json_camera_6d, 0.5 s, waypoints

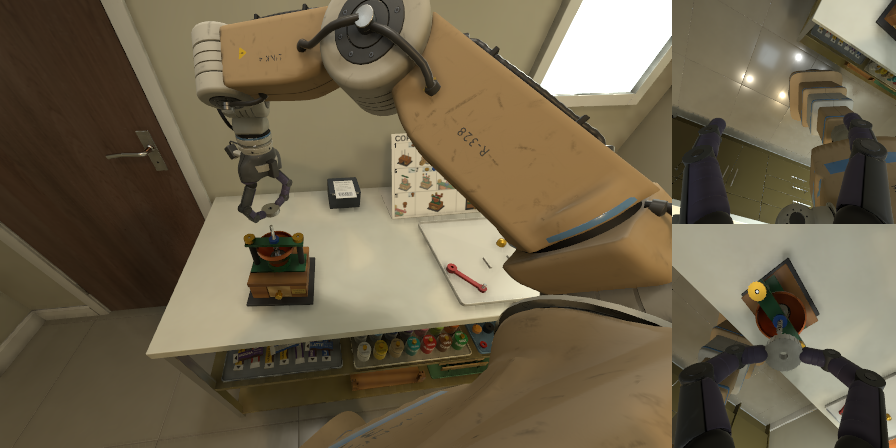R -142 -25 530, 0 75 67, 56 -55 62, 30, tips 0 -24 130, 0 23 130. L -415 124 89, 0 75 67, 81 -39 44, 126, tips 0 75 146, 0 -74 147. Base. Head -36 42. Camera 590, 0 -74 -67
{"right": {"position": [-0.142, -0.025, 0.530], "rotation": [-0.826, -0.376, 0.420, 0.564, -0.551, 0.615], "gripper": 0.030, "thumb": [0.000, -0.024, 0.130], "index": [0.000, 0.023, 0.130]}, "left": {"position": [-0.415, 0.124, 0.089], "rotation": [-0.584, -0.542, 0.605, 0.812, -0.389, 0.436], "gripper": 0.126, "thumb": [0.000, 0.075, 0.146], "index": [0.000, -0.074, 0.147]}, "base": [0.000, 0.000, 0.000], "head": [-0.623, 0.729]}

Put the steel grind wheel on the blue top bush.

{"right": {"position": [-0.147, -0.001, 0.549], "rotation": [-0.828, -0.373, 0.419, 0.561, -0.552, 0.617], "gripper": 0.015, "thumb": [0.000, -0.015, 0.126], "index": [0.000, 0.008, 0.123]}, "left": {"position": [-0.414, 0.123, 0.088], "rotation": [-0.584, -0.542, 0.605, 0.812, -0.388, 0.436], "gripper": 0.126, "thumb": [0.000, 0.075, 0.146], "index": [0.000, -0.074, 0.147]}, "base": [0.000, 0.000, 0.000], "head": [-0.623, 0.729]}
